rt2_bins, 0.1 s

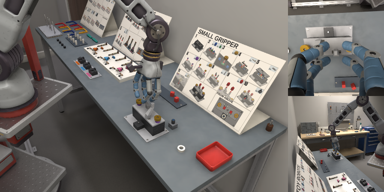R 730 196 118, -9 -15 -98, -83 55 -1, 25, tips 18 -21 147, 18 20 146, -18 21 146, -18 -20 147. Camera 1030 -471 619, -34 75 -56, 91 41 0

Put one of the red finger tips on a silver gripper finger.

0 128 136 135 127 130 103 197 128 128 128 128 128 128 128 128 128 128 128 128
